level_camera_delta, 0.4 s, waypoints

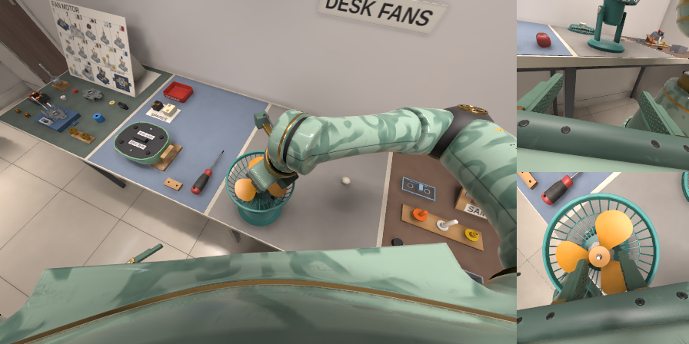R 15 414 219, -21 95 24, 76 0 65, 44. L -262 614 37, 80 7 59, 59 4 -80, 110. Base. Camera 624, 0 87 49, 100 0 0

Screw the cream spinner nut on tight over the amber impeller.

R566479521493507496500 L500500500 B500500500
